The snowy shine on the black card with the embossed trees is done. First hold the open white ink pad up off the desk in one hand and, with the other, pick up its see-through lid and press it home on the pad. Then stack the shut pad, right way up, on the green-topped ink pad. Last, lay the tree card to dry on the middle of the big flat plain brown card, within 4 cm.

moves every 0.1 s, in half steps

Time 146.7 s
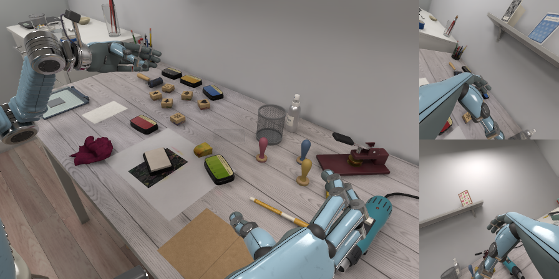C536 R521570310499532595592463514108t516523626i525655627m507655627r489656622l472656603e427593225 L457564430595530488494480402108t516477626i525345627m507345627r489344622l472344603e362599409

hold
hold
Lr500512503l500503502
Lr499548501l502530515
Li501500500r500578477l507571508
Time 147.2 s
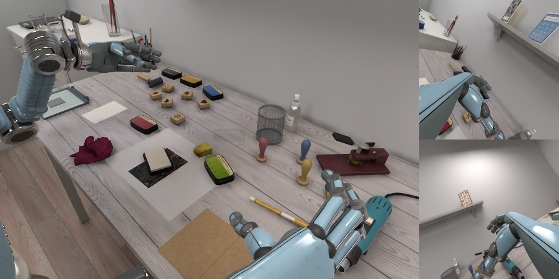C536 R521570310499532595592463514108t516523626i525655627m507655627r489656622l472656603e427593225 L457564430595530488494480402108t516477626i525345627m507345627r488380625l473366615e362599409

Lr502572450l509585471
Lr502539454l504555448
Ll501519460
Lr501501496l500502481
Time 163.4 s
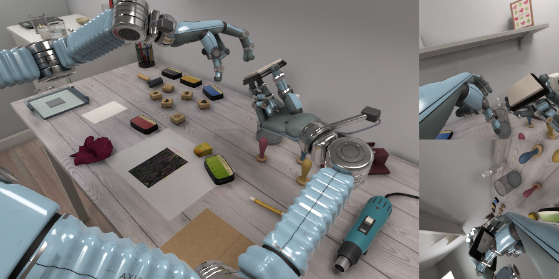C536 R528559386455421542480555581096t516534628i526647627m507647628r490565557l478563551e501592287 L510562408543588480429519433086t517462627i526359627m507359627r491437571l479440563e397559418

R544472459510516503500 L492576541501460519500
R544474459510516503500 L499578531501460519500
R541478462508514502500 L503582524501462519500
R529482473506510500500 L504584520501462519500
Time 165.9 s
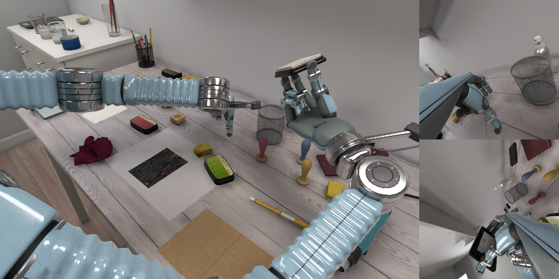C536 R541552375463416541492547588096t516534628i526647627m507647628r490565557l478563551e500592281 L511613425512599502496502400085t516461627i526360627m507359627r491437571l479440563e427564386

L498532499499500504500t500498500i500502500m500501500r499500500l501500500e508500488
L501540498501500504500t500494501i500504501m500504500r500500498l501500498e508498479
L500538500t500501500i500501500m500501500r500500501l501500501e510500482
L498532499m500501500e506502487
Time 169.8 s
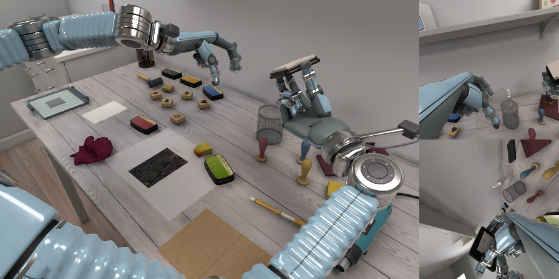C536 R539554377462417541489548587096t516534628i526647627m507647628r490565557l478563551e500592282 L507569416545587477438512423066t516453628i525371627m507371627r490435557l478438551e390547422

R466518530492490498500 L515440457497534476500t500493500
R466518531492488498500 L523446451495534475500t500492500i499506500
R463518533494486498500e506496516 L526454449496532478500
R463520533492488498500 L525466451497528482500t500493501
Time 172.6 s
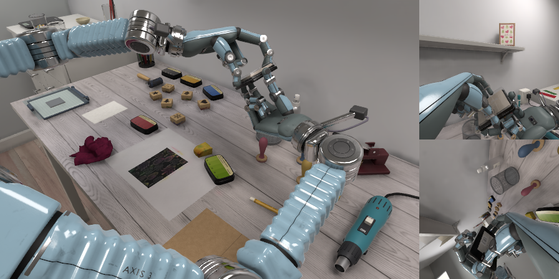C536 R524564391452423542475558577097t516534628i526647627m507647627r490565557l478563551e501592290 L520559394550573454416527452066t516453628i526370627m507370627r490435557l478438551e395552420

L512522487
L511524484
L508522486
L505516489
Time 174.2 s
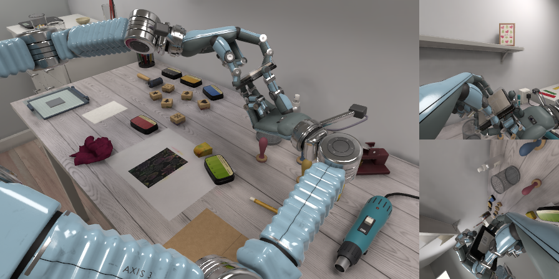C536 R523563391452423542475558578099t516533629i526648627m507648627r490565557l478563551e501592290 L520559394549573453416526453066t516452628i526370627m507370627r490435557l478438551e394552420

Rt500495498i500505500m500505500
Rt500490497i500505500m500506500r500499506l501498504
Rt500490497i500503500m500503500r500499505l501499504
Rt500494498r500499509l501500505 Li499504501
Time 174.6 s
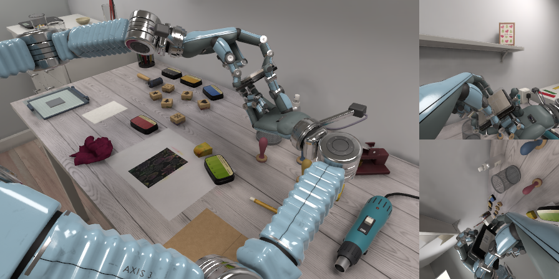C536 R523563391452423542475558578108t516523625i526654627m507654627r490564562l478561555e501592290 L520560394549573453416526453066t516452628i526370627m507370627r490435557l478438551e395553420

Rt500499500r500500505l501500503
Rr500501505l502498505
Rt500501500r500500503l502498505
Rt500500499r500500503 Li500506500m500505500
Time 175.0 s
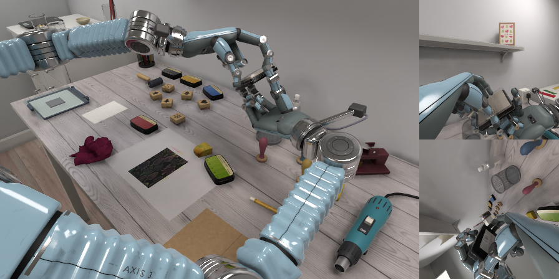C536 R523563391452423542475558578108t516525626i526654627m507654627r490563570l479560561e501592290 L520560394549573453416526453066t516452628i526370628m507370627r490435557l478438551e395553420

Rr500500502l501501502
Rr500500502
Rl501501501
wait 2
R503508497t500497500i500501500m500502500
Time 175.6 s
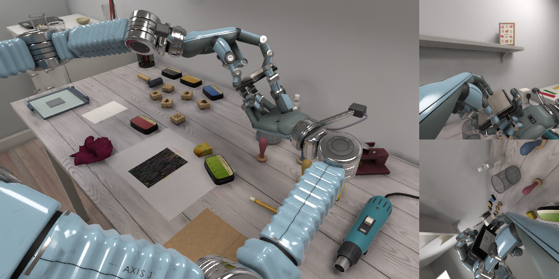C536 R523563391452423542475558578108t517526626i526654627m507654627r491563572l480561563e501592290 L520560394549573453416526453066t516452628i526370627m507370627r490435557l478438551e395553420

R509518492
R518528480499500498500m500501500
R529536465t500499500 L499500498
R541532439497502495500 L495510496503500503500
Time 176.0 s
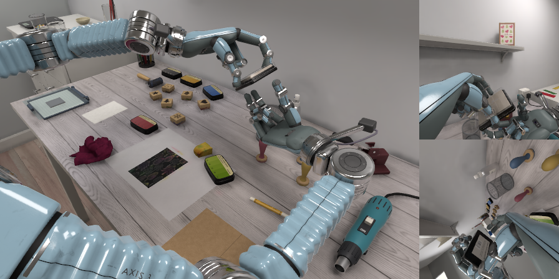C536 R528570386451424542475559577108t516523626i526655627m507655627r491563572l480561563e501592289 L520560394549574453416526453066t516452628i526370627m507370627r490435557l478438551e395553420

R549524421495504490500 L488522492508500509500
R550516411495504488500 L479538487514502517500
R547510412495504490500 L473552486520502523500e497476503
R537506434496502493500 L469560485524502526500
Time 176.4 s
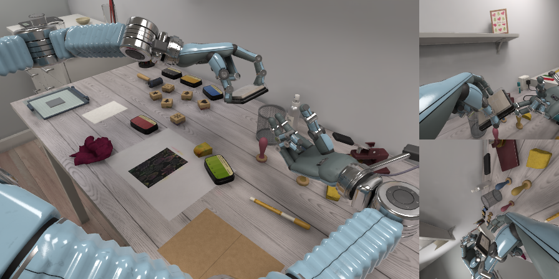C536 R538574369447429547482563575108t516523626i526655627m507655627r491563572l480561563e502588280 L516568392540583461413521455066t516452628i526370627m507370627r490435557l478438551e394551421

R523504457498500493500 L466564481525502528500
R510500480 L466568481524502530500
R502498494 L466568480525502528500
L466568480525502528500e519486491
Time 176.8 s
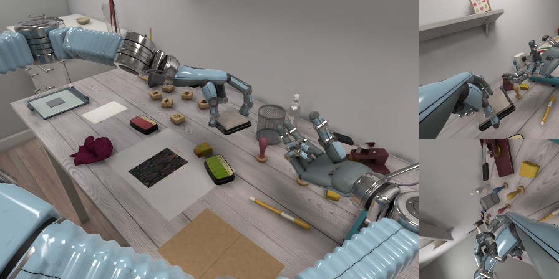C536 R541574363445431548484565575108t516523626i526655627m507655627r491563572l480561563e503585279 L508584389521595477409510459066t516452628i526370627m507370627r490435557l478438551e396548420

L470566481524504526500e522486488
R500498500 L475566484518502522500i500505500e520500489
L483564489512502516500e518514489
L489562495506500508500e511524493
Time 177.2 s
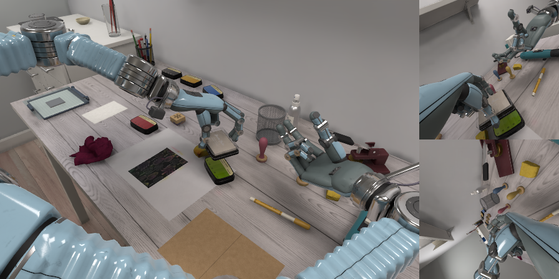C536 R541574363445431548484564575108t516523626i526655627m507655627r491563572l480561563e503585279 L501601386504600492408501462066t516452628i526370627m507370627r490435557l478438551e400548418

L497552497503500503500
L498540499
L500524500
L498512499
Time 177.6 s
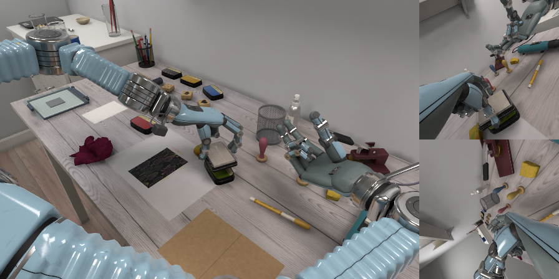C536 R541574363445431548484564575108t516523626i526655627m507655627r491563572l480561563e503585279 L501609386503600492408500462066t516452628i526370627m507370627r490435557l478438551e401553417

hold
hold
hold
L499510502
L499522502
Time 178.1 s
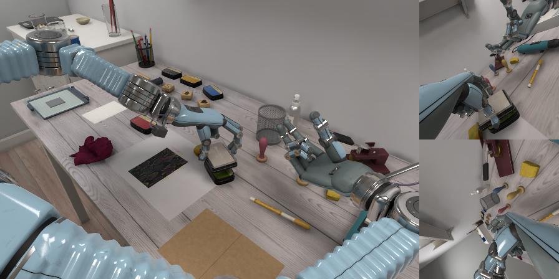C536 R541574363445431548484564575108t516523626i526655627m507655627r491563572l480561563e503585279 L501610386503600492408500462066t516452628i526370627m507370627r490435557l478438551e400554417

L500530500
L498530499
L498522499
L498516499
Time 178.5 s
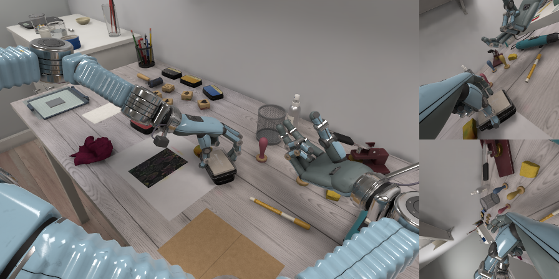C536 R541574363445431548484565575108t516523626i526655627m507655627r491563572l480561563e503585279 L501616386503600492408500462066t516452628i526370627m507370627r490435557l478438551e400559416

hold
hold
L500502500500502500500
hold
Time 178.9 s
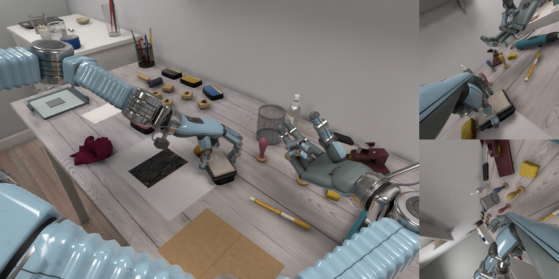C536 R541574363445431548484564575108t516523626i526655627m507655627r491563572l480561563e503585279 L501617386503600492407500462066t516452628i526370627m507369627r490435557l478438551e400559416

hold
L498502499t500496500i500504500m500504500
Lt500499500i500501500m500501500
Lt500501500i500499500m500499500
Lt500504500i500497500m500497500
Lt500505500i500495500m500495500
Lt500507499i500494500m500494500r500501506l501502504
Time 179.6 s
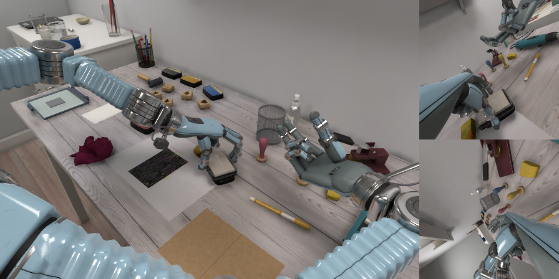C536 R541574363445431548484564575108t516523626i526655627m507655627r491563572l480561563e503585279 L501617386503600492407500463073t516456628i526366627m507366627r490435557l478438551e400559416

Lt500504499i499497500m500497500r500501505l501501504
Lt500502500r500501509l502501507
Lr500500505l501500505
Lr500499505l501499504
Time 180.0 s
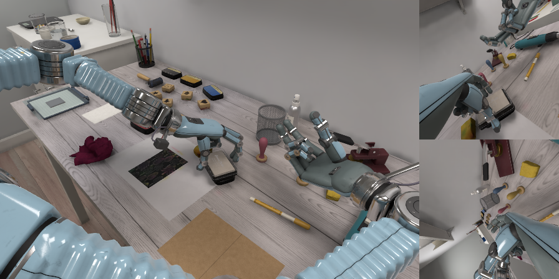C536 R541574363445431548484564575108t516523626i526655627m507655627r491563572l480561563e503585279 L501617386503600492407500463080t516459627i525363627m507362627r490437566l479440559e400559416

Lr500500503l501500502
Lr500500503l501500502
Lr500500502l501500502
L500498500t500506499i500494500m500494500r500500502l501500502
L500488500t500507499i500493500m500493500
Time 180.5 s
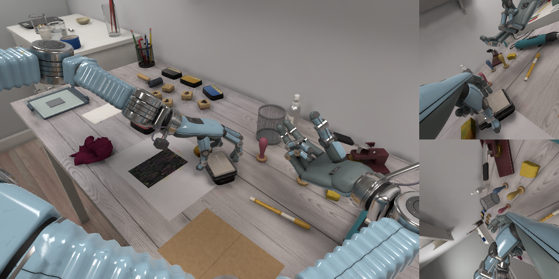C536 R541574363445431548484564575108t516523626i526655627m507655627r491563572l480561563e503585279 L501617386503600492407500463083t516461627i525361627m507361627r490436570l479439562e400559416

L496476499500498500500
L485466502502496501500e496474507
L470462503502492501500t500502501i500494500m500495500e488470511
L441470509503482503500t500510500i500490500m500489500e476480516
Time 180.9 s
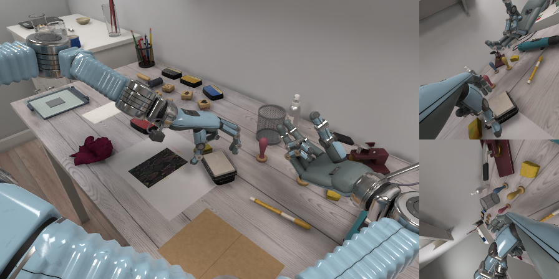C536 R541574363445431548484564575108t516523626i526655627m507655627r491563572l480561563e503585279 L498610386503600494409500459096t516466627i525354627m507354627r490437571l479440563e399555418

L415482512503474503500t501510500i500491500e467490519
L400498514503470503500t500510499i500495500e463500518
L394510514505470506500t500505499e464508514
L396522513505470506500e469514512
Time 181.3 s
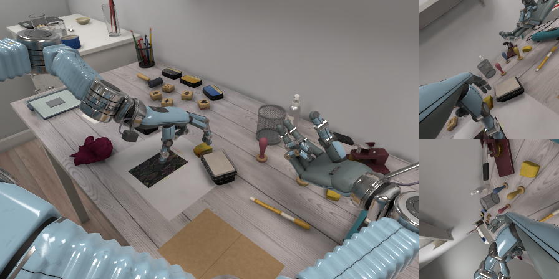C536 R541574363445431548484564575108t516523626i526655627m507655627r491563572l480561563e503585279 L477609389503600497419501441108t516478627i526345627m507345627r490437571l479440563e391554422

L404528513505472506500
L426522509505478506500t500499500
L450514506503484505500
L476508503
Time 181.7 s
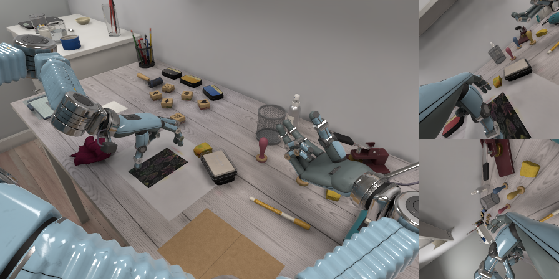C536 R541574363445431548484564575108t516523626i526655627m507655627r491563572l480561563e503586279 L462613392501600500429501429108t516477626i526345627m507345627r490437571l479440563e386558423

hold
L498502499
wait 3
Lt500501500i500499500
Lt500504499i500495498m500497499r500499504l501500501
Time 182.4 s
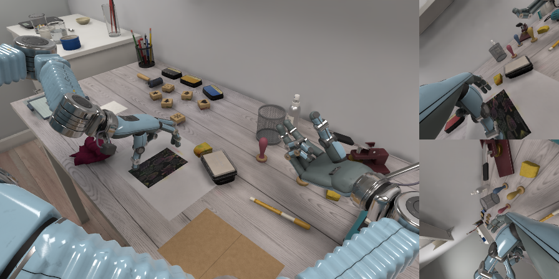C536 R541574363445431548484564575108t516523626i526655627m507655627r491563572l480561563e503586279 L460614392500600500431500428108t516478626i526344627m507345627r491437571l479440563e386559423

Lt500508497i500490494m500492496r498489529l502501517
Lt500511494i499488492m499488493r495446551l498473548
Lt500512493i499491493m499488492r496406537l493422544
Lr500418512l489399507
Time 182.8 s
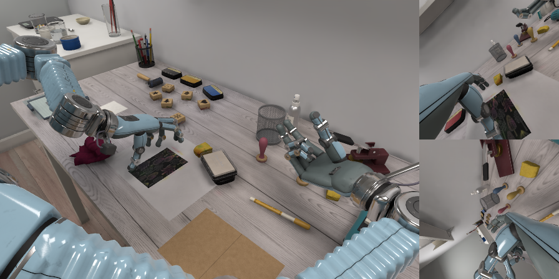C536 R541574363445431548484564575108t516523626i526655627m507655627r491563572l480561563e503586279 L460614392500600500431500428108t516490620i525331619m506331619r486363625l474385618e386559423

Lr502449490l494427479
Lr502478490l500473482
Ll501492491
L500508500t500499500m500501500r500500501l501498498
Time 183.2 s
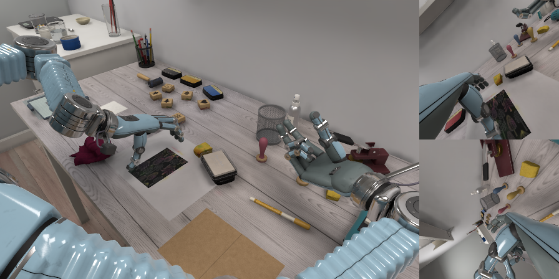C536 R541574363445431548484564575108t516523626i526655627m507655627r491563572l480561563e503586279 L460614392500600500431500428108t516491619i525330618m506329618r488329613l472335593e386559423

L498522499t500497501i500502501
L498534499t500499500i500500501l500501501
L500542500t500497502i500503503m500503502e499520496
L500540500500502500500t500499500i500500501m500500501
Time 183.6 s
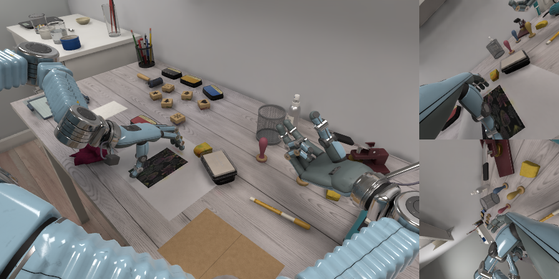C536 R541574363445431548484564575108t516523626i526655627m507655627r491563572l480561563e503585279 L460622392500600500430500428108t516488621i525332620m506332619r488333616l472336594e386563422

L498530499t500497502i500503501m500501501
L498516499t500501500m500502502
Li500501501
L500500500t500502499
Lt500496503i500505504m500506504r500506504l500503503
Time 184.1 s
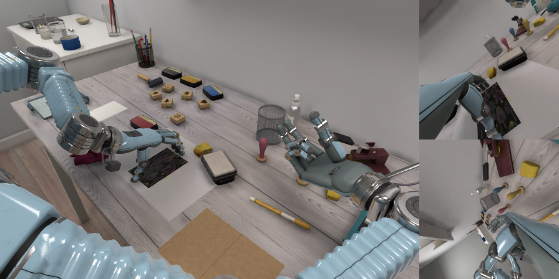C536 R541574363445431548484564575108t516523626i526655627m507655627r491563572l480561563e503585279 L460625392500600500430500429108t516488621i525333621m506334621r488333616l472336594e385565422

Lt500489506i500513507m500512507r500513506l500507508
Lt500486505i500513505m500513506r500513505
Lt500494503i500512503m500513504r500512503l501509508
L496508499t500504497i500511501m500500499l501509506
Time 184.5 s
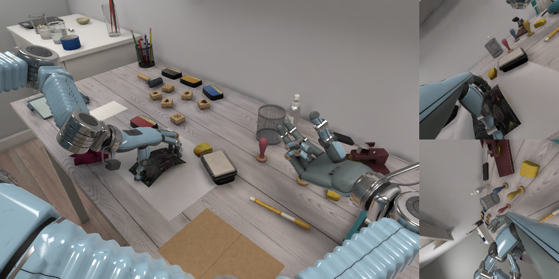C536 R541574363445431548484564575108t516523626i526655627m507655627r491563572l480561563e503585279 L461624392500600500430500429108t516480625i525345626m506341625r488346622l472343601e385564422

Lt500505497i500507501r500505500
Lt500503498i500503501m500499500r500501500
Lt500496502i500504502m500501501l500498500
Lt500493504i500507503m500504502
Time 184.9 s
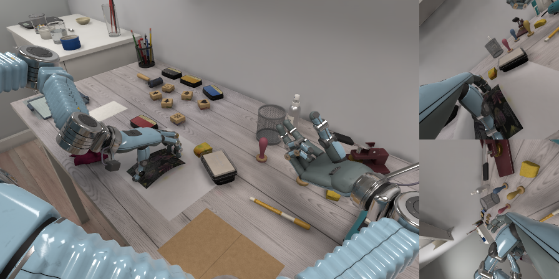C536 R541574363445431548484564575108t516523626i526655627m507655627r491563572l480561563e503585279 L461624392501600501430501429108t516484623i525348626m506341625r488352623l472349606e385565422

Lt500491504i500509504m500505502
L498508499i500509503l500501500
Lt500492502i500509502m500504501r500502500l500502500
Lt500493502i500510502m500504502r500503500l500502499
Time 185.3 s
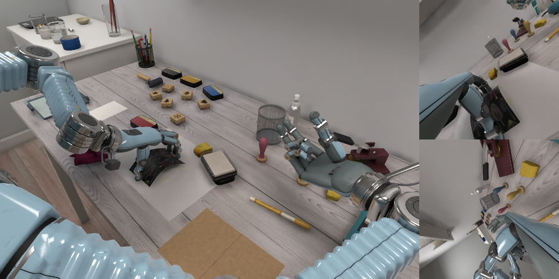C536 R541574363445431548484564575108t516523626i526655627m507655627r491563572l480561563e503585279 L461624392501600500430501428108t516478626i525351627m506344626r489352623l473350607e385565422

Lt500493502i500510502m500505502r500503500l500502499
L498510499t501493502r500502500l500502499
L498508499
hold
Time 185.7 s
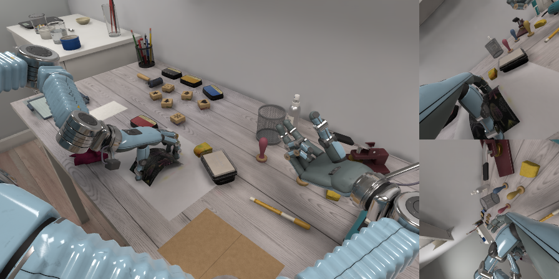C536 R541574363445431548484564575108t516523626i526655627m507655627r491563572l480561563e503585279 L461624392500600500430501428108t516476627i525355628m506346627r489355622l473353606e385564422

L496506499
L496504499
hold
L498502499t500496501
hold
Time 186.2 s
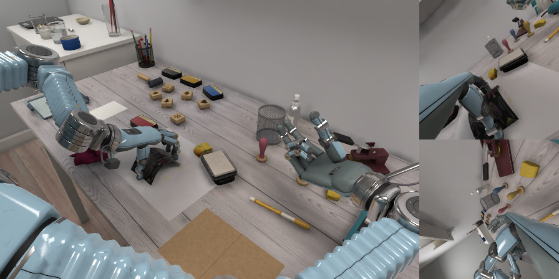C536 R541574363445431548484564575108t516523626i526655627m507655627r491563572l480561563e503585279 L460623392500600500430500429102t516472628i525358628m506348628r489355622l473353606e385564422

L498502499m500502500
hold
Lt500493500i499509500m500507500r500507500l500506500
Lt500492499
Lt500492499i500508500m500506500r500506500l500505500
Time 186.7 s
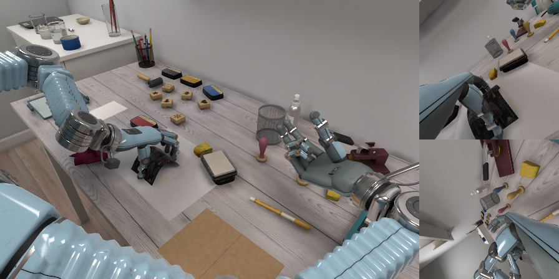C536 R541574363445431548484564575108t516523626i526655627m507655627r491563572l480561563e503585279 L460623392500600500430500429092t516468628i524364628m506355628r489361622l473358606e385564422

Lt500496499i500504500r500504500l500504500
Lt500502501i500500499m500501499r500504500l500504500
hold
Lt500502499i500501500m500501500r500503500l500502500
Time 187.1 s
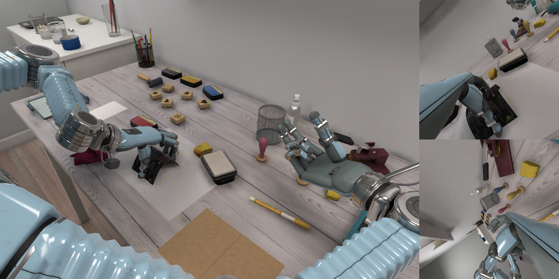C536 R541574363445431548484564575108t516523626i526655627m507655627r491563572l480561563e503585279 L460623392500600500430500429089t516467628i524365627m506357627r489365622l473363606e385564422

Li500501500
Lt500499499
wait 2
Li500499500m501500500r500499500l500498500
Lt500501501i500494500m500498500r500493500l500495501
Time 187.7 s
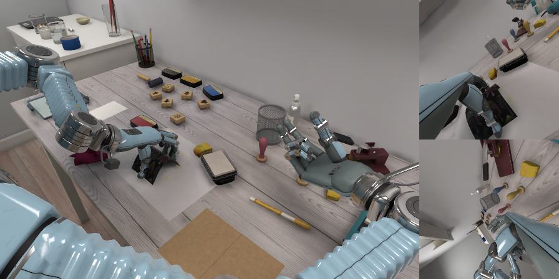C536 R541574363445431548484564575108t516523626i526655627m507655627r491563572l480561563e503585279 L460623392500600500430500429089t516467627i525365627m506357627r489367622l473364606e385564422

Lt500502502i500490500m500497500r500489500l500489501
Li500490500m500497500r500489500l500489500
Lt500502500i500493500m500497500r500493500
Lt500502499
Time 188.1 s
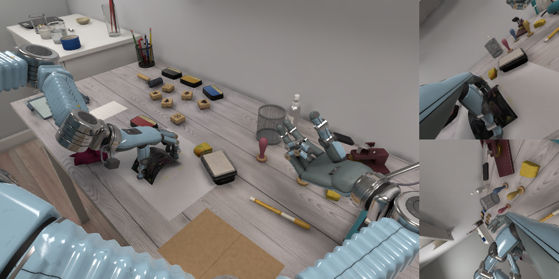C536 R541574363445431548484564575108t516523626i526655627m507655627r491563572l480561563e503585279 L460623392499600500430500429099t516469628i525354627m506354627r489354623l472351606e385564422

L500500500t500503499i500499500
L500496500t500504499i500501500
Lt500504499
Lt500505498
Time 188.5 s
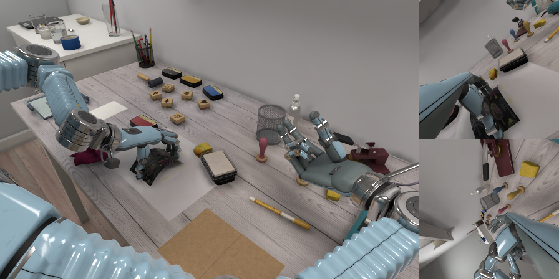C536 R541574363445431548484564575108t516523626i526655627m507655627r491563572l480561563e503585279 L460623392500600500430500429104t516473627i525353627m506353627r489353623l472350606e385564422

Lt500502499
Lt500502499i500502500m500502500r500506500l500506500
Lt500498501i500504501
Lt500495501i500505501m500504500r500505500l500505499
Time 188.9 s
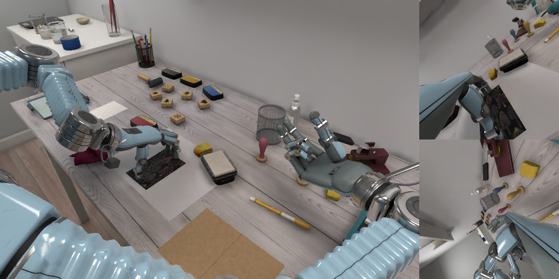C536 R541574363445431548484564575108t516523626i526655627m507655627r491563572l480561563e503585279 L460623392500600500430500429103t516475627i525355628m506355627r489358622l473356607e385564422

L498498499t500496501m500502500l500501499
L498492499500498500500t500504500i500494499m500494499r500492499l500492497
L498488499t500513495i500481495m500482496r500480496l500484493
L497490497t500516493i500477493m500479494r500481494l499482489
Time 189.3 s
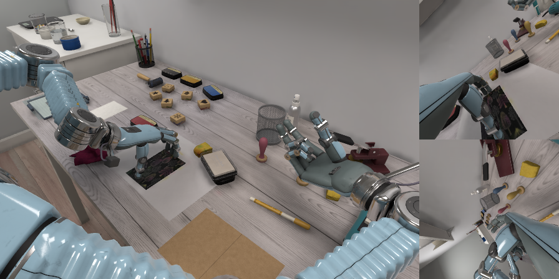C536 R541574363445431548484564575108t516523626i526655627m507655627r491563572l480561563e503585279 L460622392500600500431500428108t516477627i525349627m506348626r489349621l472347603e386563422

L495494496i500484494r500485494l500489492
L493498494t501505497m500493497r500491497
L493500494t501502498l500498498
Lm500499499
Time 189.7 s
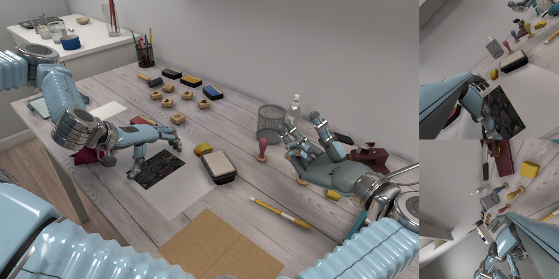C536 R541574363445431548484564575108t516523626i526655627m507655627r491563572l480561563e503585279 L459621391500600500431500428108t516489621i525334621m507333621r488333616l472336595e386564422

L498504499
L500506500
L500506500
hold
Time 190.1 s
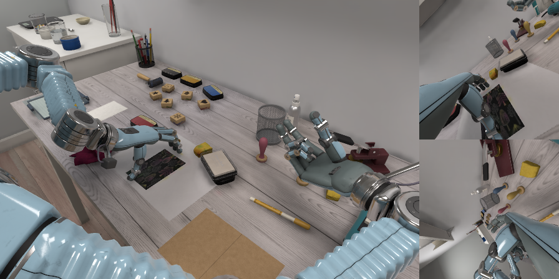C536 R541574363445431548484564575108t516523626i526655627m507655627r491563572l480561563e503585279 L459622391500600500431500428108t516489620i525333621m507333620r488332616l472335594e386564422

hold
L499506498
L499512498
L500514500e502502499
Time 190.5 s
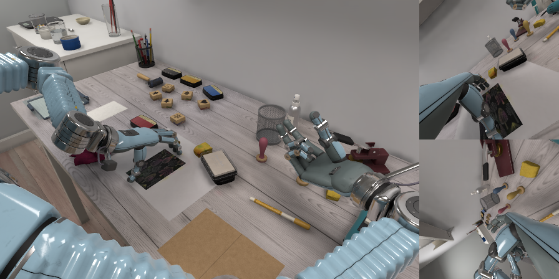C536 R541574363445431548484564575108t516523626i526655627m507655627r491563572l480561563e503585279 L459624390499600500431500428108t516489620i525333621m507333620r488332616l472335594e386565421

L500510500
L500506500
hold
hold
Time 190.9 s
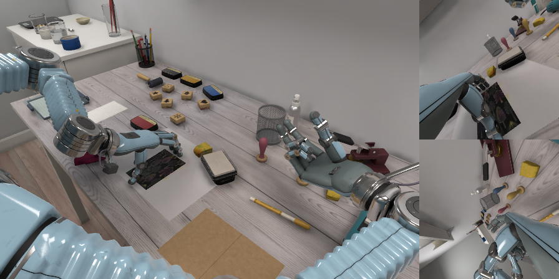C536 R541574363445431548484564575108t516523626i526655627m507655627r491563572l480561563e503585279 L459625390500600500431500428108t516489620i525333621m507333620r488332616l472335594e386566421

Lt500494504i500507504m500506504r500506504l500502503
Lt500489506i500513506m500512507r500512507l500507508
L498500499t500488506i500512506m500512507r500513505l500507508
Lt500489503i500511503m500513504r500512503l501508508
